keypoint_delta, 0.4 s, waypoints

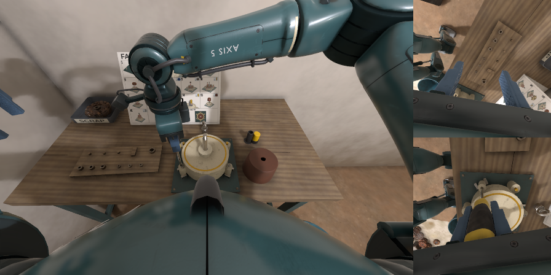R -84 306 241, -1 100 0, -28 0 96, 29. L -389 194 206, 0 100 1, -33 -1 94, 62. Base. Head 0 50. Camera 492, 0 77 64, 100 0 0

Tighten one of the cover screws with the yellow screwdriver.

R500495501492500526504500470 L500500500 B500500500
